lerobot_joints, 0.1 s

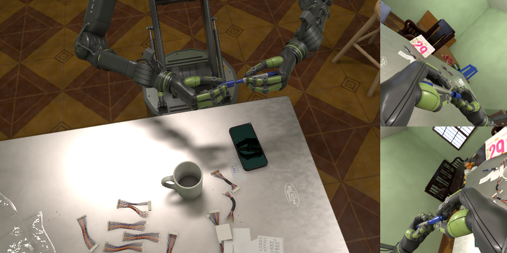R joints 45 28 -44 94 -92 19 -123, 575 17 961, -1 100 8, 100 1 -1, 7, tips 14 34 125, 24 56 126, 6 55 125, -10 42 58, -22 41 53. L joints 44 43 -36 97 98 -31 49, 571 96 971, 1 -99 -10, -100 -1 -1, 6, tips 15 -36 124, 24 -56 125, 6 -58 125, -10 -43 56, -22 -42 51. Torso joints 289. Camera 1113 -129 1689, -51 5 -86, 16 99 -4
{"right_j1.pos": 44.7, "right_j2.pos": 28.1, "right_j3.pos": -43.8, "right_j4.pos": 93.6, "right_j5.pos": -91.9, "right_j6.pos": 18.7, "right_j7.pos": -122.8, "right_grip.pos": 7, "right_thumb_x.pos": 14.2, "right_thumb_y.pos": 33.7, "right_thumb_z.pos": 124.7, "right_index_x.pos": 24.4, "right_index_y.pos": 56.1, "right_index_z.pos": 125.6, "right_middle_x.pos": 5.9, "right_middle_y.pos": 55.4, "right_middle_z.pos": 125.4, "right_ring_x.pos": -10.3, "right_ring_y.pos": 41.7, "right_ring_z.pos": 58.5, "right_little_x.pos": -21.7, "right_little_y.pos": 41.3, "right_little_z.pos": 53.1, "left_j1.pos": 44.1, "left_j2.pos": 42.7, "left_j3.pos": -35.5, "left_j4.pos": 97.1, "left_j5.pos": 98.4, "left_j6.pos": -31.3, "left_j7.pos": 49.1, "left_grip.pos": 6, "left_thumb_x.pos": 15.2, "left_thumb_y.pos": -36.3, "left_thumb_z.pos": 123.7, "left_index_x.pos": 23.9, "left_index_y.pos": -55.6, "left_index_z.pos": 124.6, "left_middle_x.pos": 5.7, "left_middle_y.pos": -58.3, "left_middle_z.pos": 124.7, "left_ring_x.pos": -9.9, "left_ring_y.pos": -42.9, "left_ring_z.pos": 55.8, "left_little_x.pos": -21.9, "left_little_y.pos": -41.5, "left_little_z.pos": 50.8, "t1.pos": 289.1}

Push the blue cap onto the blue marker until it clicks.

{"right_j1.pos": 45.3, "right_j2.pos": 27.2, "right_j3.pos": -44.8, "right_j4.pos": 93.4, "right_j5.pos": -94.9, "right_j6.pos": 18.0, "right_j7.pos": -119.9, "right_grip.pos": 0, "right_thumb_x.pos": 15.3, "right_thumb_y.pos": 42.4, "right_thumb_z.pos": 122.6, "right_index_x.pos": 23.2, "right_index_y.pos": 51.5, "right_index_z.pos": 124.1, "right_middle_x.pos": 5.9, "right_middle_y.pos": 51.0, "right_middle_z.pos": 123.6, "right_ring_x.pos": -10.3, "right_ring_y.pos": 42.7, "right_ring_z.pos": 56.7, "right_little_x.pos": -21.4, "right_little_y.pos": 41.2, "right_little_z.pos": 51.9, "left_j1.pos": 44.2, "left_j2.pos": 42.7, "left_j3.pos": -35.5, "left_j4.pos": 97.1, "left_j5.pos": 98.3, "left_j6.pos": -31.4, "left_j7.pos": 49.1, "left_grip.pos": 0, "left_thumb_x.pos": 14.8, "left_thumb_y.pos": -46.3, "left_thumb_z.pos": 120.6, "left_index_x.pos": 23.1, "left_index_y.pos": -52.1, "left_index_z.pos": 123.8, "left_middle_x.pos": 5.5, "left_middle_y.pos": -52.5, "left_middle_z.pos": 122.4, "left_ring_x.pos": -10.0, "left_ring_y.pos": -43.2, "left_ring_z.pos": 55.6, "left_little_x.pos": -21.5, "left_little_y.pos": -41.5, "left_little_z.pos": 50.8, "t1.pos": 289.1}
